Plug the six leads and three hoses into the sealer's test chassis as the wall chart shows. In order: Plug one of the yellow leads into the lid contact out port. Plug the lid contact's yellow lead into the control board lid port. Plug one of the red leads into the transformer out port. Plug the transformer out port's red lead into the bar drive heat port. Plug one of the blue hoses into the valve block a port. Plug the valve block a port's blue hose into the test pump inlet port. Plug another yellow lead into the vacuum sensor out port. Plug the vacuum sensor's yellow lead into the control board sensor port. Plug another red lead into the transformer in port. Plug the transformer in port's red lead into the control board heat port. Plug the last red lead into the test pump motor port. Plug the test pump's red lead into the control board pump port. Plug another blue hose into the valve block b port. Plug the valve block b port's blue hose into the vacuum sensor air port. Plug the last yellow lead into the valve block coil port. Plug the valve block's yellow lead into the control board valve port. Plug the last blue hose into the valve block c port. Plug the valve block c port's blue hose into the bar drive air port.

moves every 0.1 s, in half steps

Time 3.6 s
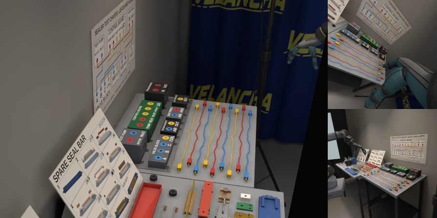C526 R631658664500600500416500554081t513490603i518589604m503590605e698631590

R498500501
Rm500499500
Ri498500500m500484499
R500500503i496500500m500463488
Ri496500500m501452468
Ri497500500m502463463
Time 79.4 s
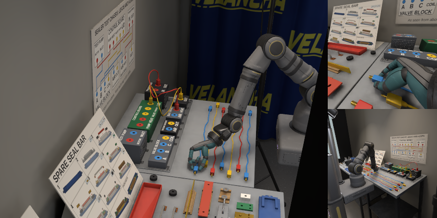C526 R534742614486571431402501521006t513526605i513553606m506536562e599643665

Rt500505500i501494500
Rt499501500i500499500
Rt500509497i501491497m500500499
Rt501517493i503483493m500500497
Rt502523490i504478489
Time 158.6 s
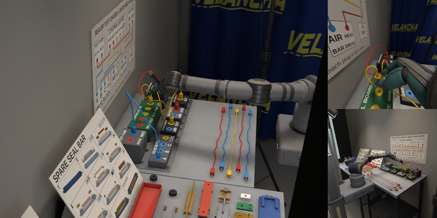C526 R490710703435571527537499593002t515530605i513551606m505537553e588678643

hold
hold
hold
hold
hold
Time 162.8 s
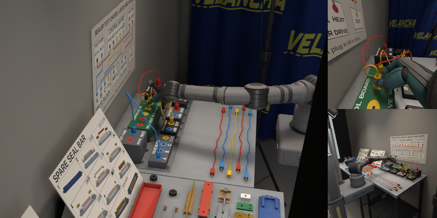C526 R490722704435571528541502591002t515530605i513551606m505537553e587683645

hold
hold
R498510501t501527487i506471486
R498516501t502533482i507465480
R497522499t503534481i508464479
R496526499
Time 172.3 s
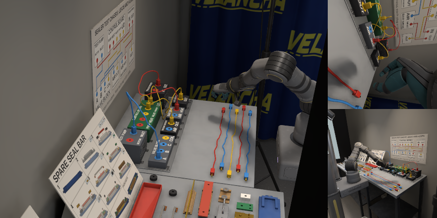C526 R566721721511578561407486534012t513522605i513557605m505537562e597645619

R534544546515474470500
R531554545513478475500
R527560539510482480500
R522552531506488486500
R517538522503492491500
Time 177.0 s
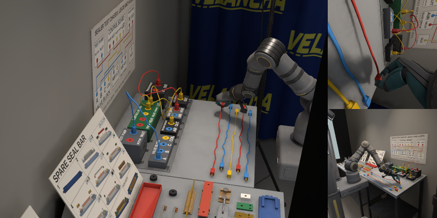C526 R571734733512575564403496524002t513529604i513551605m506538553e596641646

R441410513473522528500
R430408512472524530500
R425404514470526531500
R423404514468526531500
R421402515469526533500
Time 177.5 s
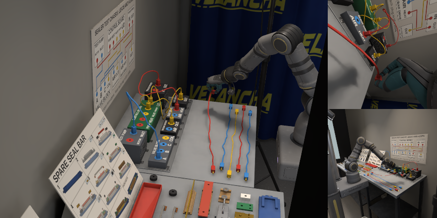C526 R559718735506588548410484540002t513529604i513551605m506538553e611630652

R421402517471526533500
R421400517471526533500
R421400517471526533500
R423400514469524533500
R422402513469524533500
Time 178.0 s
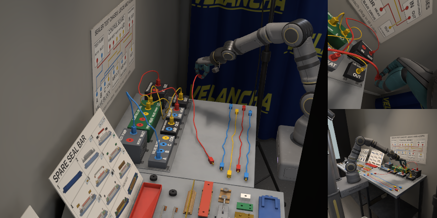C526 R544700737494595530423476559002t513529604i513551605m506538553e621628662

R421404511469524533500
R420408511469524533500
R420408511469526533500
R420418513469526533500
R420430513469526533500t504521492
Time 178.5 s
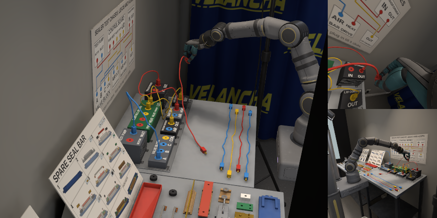C526 R528683739476596512439476576002t513529604i513551605m506538553e618631668

R422458513469526533500
R424490512471524533500
R428528511471524533500
R432560509471524533500
R434582511472524532500
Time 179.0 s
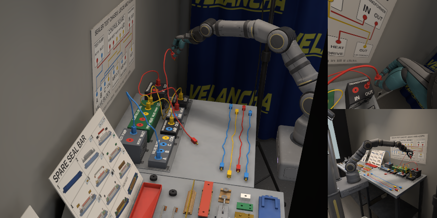C526 R514681741458591498457482589003t513529604i513551605m506538552e609639673

R436592510472524532500
R440598511472524530500
R444596510472524530500
R452594509475522527500
R459590505478520524500
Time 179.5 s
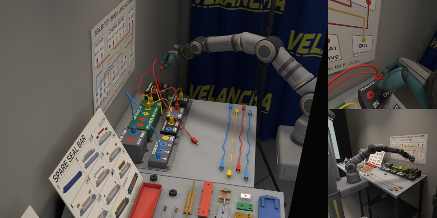C526 R502698742440579491475492596003t514529604i513551605m506538552e600650676

R470580505481516521500
R480570502485514518500
R489554504
R494536502494506506500
R496520501497504503500
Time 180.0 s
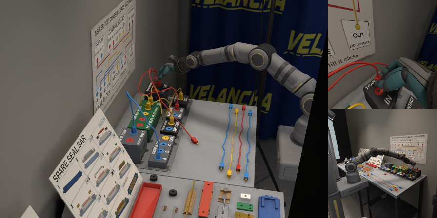C526 R497711743431572489483499599003t514529604i513551605m506538552e596658678

R498512501
hold
hold
hold
hold
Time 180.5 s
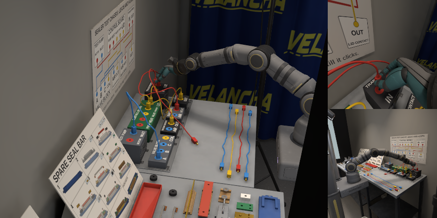C526 R497713743431571489485500599003t514529604i513551605m506538552e595659678

hold
hold
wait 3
R502504499501500504500
R506508498
R506512498501500504500
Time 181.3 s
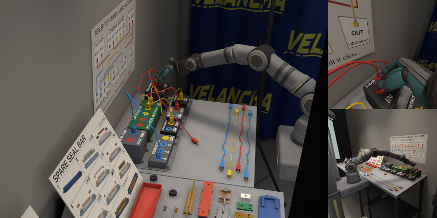C526 R497713743430571489484500599003t514529604i513551605m506538552e596658678

R504512499
R502512499
R500512500
R500510500
R500508500
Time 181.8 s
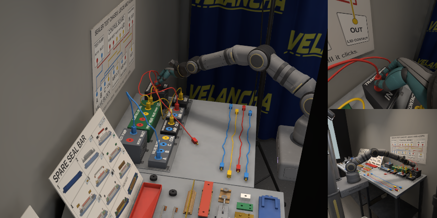C526 R497715743429570489484499599003t514529604i513551605m506538552e596659678

hold
hold
hold
hold
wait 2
R499502498
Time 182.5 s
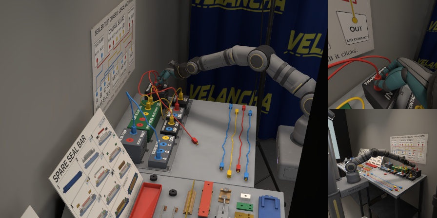C526 R498716743429570490484499599003t514529604i513551605m506538552e595659678

hold
hold
hold
R499508498
R501516497t504530484i506471484
R501524496t504532482i506469482
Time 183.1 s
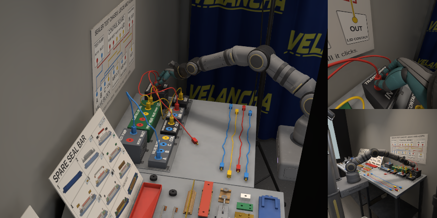C526 R498716743429570490485499599002t514529604i513551605m506538552e595659678

R500528494t505533482i507468482
R497528497t504532482i507467481
R497526497i507468481
R496524495
R496522493t503531483i507467481
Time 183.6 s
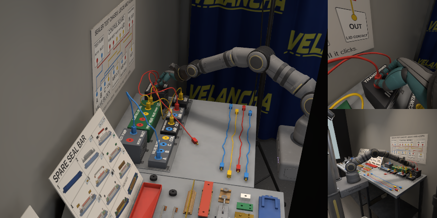C526 R498718743429569490485498599001t515531604i513551605m506538552e595660678

R498520492
R500514494
hold
R498514494
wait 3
R497508497
R497502499t502524488i505474487
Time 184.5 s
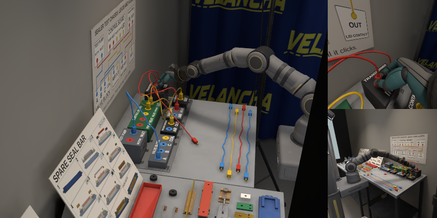C526 R498719743429569490485498599001t515531604i513551605m506538552e595660678

R498498501t500509497i501490497
R498496501t500499500i500501500
Ri500501500
Rt500499500i500502500
Rt500498500i500501500
Rt500494500i500504500m500500501
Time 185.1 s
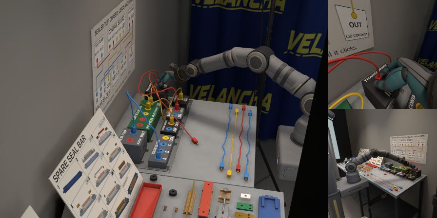C526 R497719743429570490484499599006t514528604i513555606m506538552e595660678

Rt500493500i500504500m500499505
Rt499495500i500503500
Ri500499500m500500505
Ri500499500m500500505
R501498502
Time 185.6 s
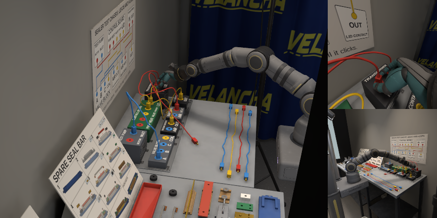C526 R497719743429570489484499599013t513522604i513557606m506537559e595660678

Rm500499503
Rm500500502
hold
hold
R507494502
R513488502
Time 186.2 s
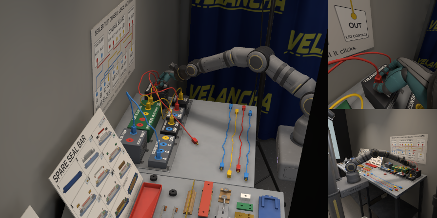C526 R498718743429570489484499599013t513522604i513557606m506537562e595660678

R527474504
R542460505500498500500
R556446505500494500500
R566440502500488500500
R572448494500476500500
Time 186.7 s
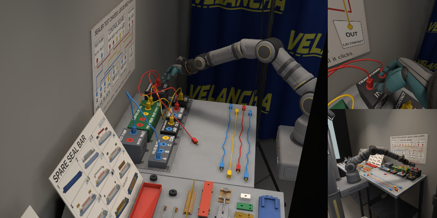C526 R507710744430570488482499598013t513522604i513557606m506537562e602651680

R572460483500466500500
R574478474500456500500
R576490467500450500500
R575498465500446500500
R577504465501446502500
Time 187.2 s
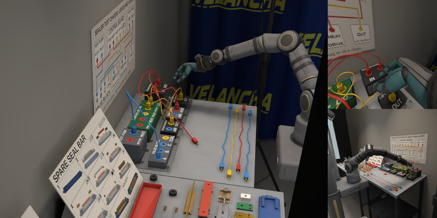C526 R521708738437571469455500589013t513522604i513557606m506537562e625649693

R577506465501444502500
R577510465501444502500
R574512462501444502500
R566516458499444503500e576578534
R550518448498444501500e553574527
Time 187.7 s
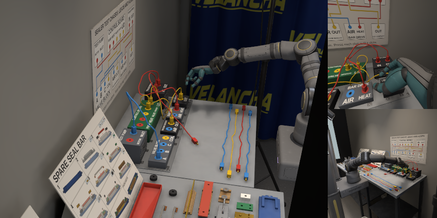C526 R535711730451571449427499569013t513522604i513557606m506537562e645660702

R533518439498444501500e528566522
R513520431500444500500
R500520422500444500500
R490520417500446500500
R484520413497446499500
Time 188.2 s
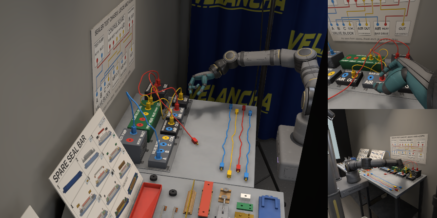C526 R538714716472571436408498539013t513522604i513557606m506537562e647670706

R482520411499446498500
R482520411499444498500
R482520411500446500500
R483518413500446500500
R482518411500448500500
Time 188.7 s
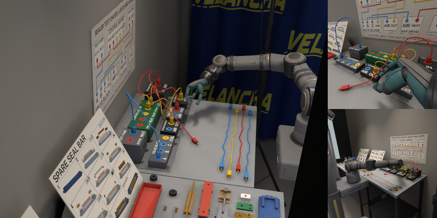C526 R535718699496571430400499504013t513522604i513557606m506537562e637676706

R482520411500446500500
R482524411500448500500e427530490
R483530413500448500500e428534485
R484542419499452498500
R486554425499456498500
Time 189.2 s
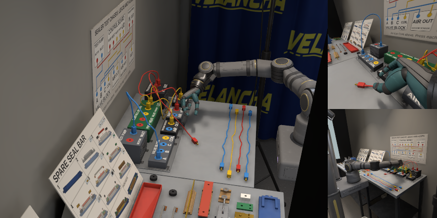C526 R533724683520571432404499471013t513522604i513557606m506537562e624681705

R490564436499464498500
R491564446500472500500
R493552460500480500500
R495538472
R497524484502492499500
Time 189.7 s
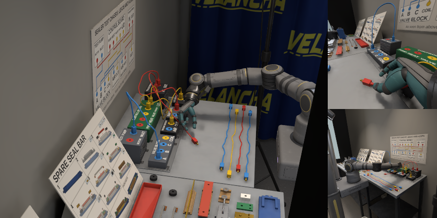C526 R532734674531571436410500456013t513522604i513557606m506537562e615687701

hold
R499506496
hold
hold
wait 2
R504502492503502501500
